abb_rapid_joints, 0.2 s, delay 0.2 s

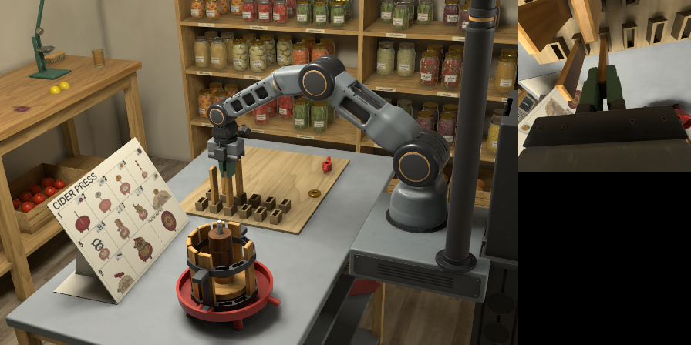R joints 6 50 70 0 60 -97, 630 -61 152, 0 0 -100, -100 0 0, 9. Torso joints 591. Base. Camera -177 1420 971, 39 -81 -44, -91 -41 -5
MoveAbsJ [6.2,50.3,70.0,0.2,59.6,-96.6], vmax, fine, tool0;
g_MoveTo 9.3;
Set_torso [591.4];
Set_base [0.0,0.0,0.0];

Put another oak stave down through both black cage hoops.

MoveAbsJ [5.1,44.6,70.5,0.2,64.6,-94.5], vmax, fine, tool0;
g_MoveTo 6.5;
